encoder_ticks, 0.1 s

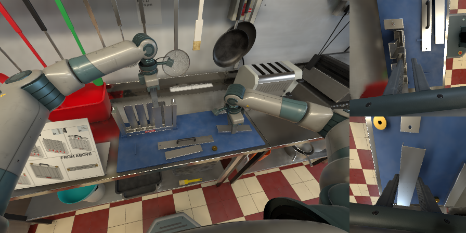R joints 52 58 -66 114 -122 101 -33, 515 -415 93, 1 -28 -96, 100 -9 4, 41. L joints 85 12 -81 84 86 -97 -14, 625 -24 250, -4 -3 -100, -100 -7 4, 20. Torso joints 873. Base. Head -12 49. Camera 133 -19 710, 64 -13 -75, -20 -98 0
2643,2711,1294,3349,661,3203,1668,41,3011,2179,1132,3006,3032,947,1892,20,873,0,0,2048,1917,2603

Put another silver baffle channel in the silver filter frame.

2645,2679,1351,3399,739,3192,1788,32,3004,2198,1169,3004,3096,935,1995,20,873,0,0,2048,1918,2603
